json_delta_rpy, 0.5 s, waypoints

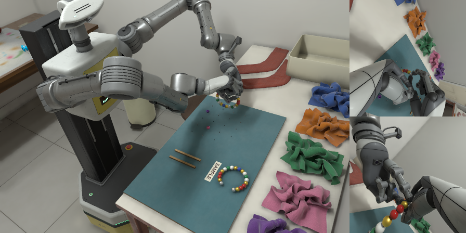R 649 131 119, 59 24 -77, 67 38 64, 2, tips 17 37 122, 19 62 123, 7 48 69, -11 46 61. L 604 138 138, 1 -100 -7, -58 -6 81, 1, tips 17 -39 134, 17 -63 135, 7 -49 68, -11 -47 60. Camera 888 -717 786, -41 64 -65, 89 45 -11

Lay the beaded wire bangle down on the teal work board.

{"right": {"position": {"x": 0.2, "y": 0.0, "z": -0.4}, "grip": 0.09, "thumb": {"thumb_x": -0.5, "thumb_y": -4.9, "thumb_z": 0.0}, "index": {"index_x": -0.8, "index_y": 6.2, "index_z": 1.0}, "middle": {"middle_x": 0.0, "middle_y": -1.4, "middle_z": 8.9}, "ring": {"ring_x": 0.1, "ring_y": -2.3, "ring_z": 8.8}}, "left": {"position": {"x": -0.1, "y": -0.1, "z": 0.4}, "rotation": {"roll": 0.0, "pitch": -0.1, "yaw": 0.0}, "grip": 0.00, "thumb": {"thumb_x": 7.0, "thumb_y": -14.7, "thumb_z": -5.1}, "index": {"index_x": 2.9, "index_y": 16.8, "index_z": -6.6}, "middle": {"middle_x": -0.1, "middle_y": 0.0, "middle_z": 0.0}, "ring": {"ring_x": 0.0, "ring_y": -0.1, "ring_z": 0.0}}}
